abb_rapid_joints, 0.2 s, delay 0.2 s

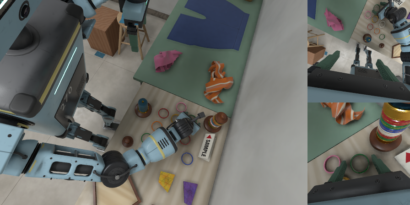R joints 71 4 -65 55 -122 47 -14, 623 58 823, 37 52 -77, 82 -58 0, 75. L joints 127 36 -64 114 -58 115 -91, 331 156 1258, 0 0 -100, 0 -100 0, 110. Torso joints 475. Base. Camera 434 -230 1641, -4 39 -92, 98 18 4
T_ROB_R: MoveAbsJ [71.2,3.9,-64.8,54.9,-122.5,46.7,-13.9], vmax, fine, tool0;
T_ROB_R: g_MoveTo 74.9;
T_ROB_L: MoveAbsJ [126.5,36.4,-64.3,114.4,-57.7,115.0,-90.9], vmax, fine, tool0;
T_ROB_L: g_MoveTo 110.0;
Set_torso [475.0];
Set_base [0.0,0.0,0.0];

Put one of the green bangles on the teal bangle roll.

T_ROB_R: MoveAbsJ [71.0,3.5,-64.7,53.8,-121.9,46.1,-14.9], vmax, fine, tool0;
Set_base [0.0,0.1,0.0];
